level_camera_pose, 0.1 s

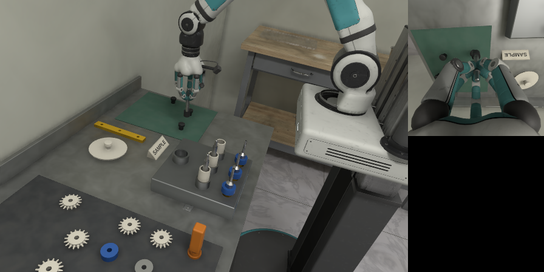R 13 477 983, 7 100 0, -97 6 -25, 8, tips 0 -11 146, 12 -4 146, 8 11 146, -7 9 146, -10 -3 146. Base. Camera 638, 8 54 84, 99 -15 0
R503619496507600500403506475008t500500500i500500500m500500500r500500500l500500500 B500500500

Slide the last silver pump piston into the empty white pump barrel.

R509616485509600500404509475000t500515491i479507485m488482486r513482485l519506486
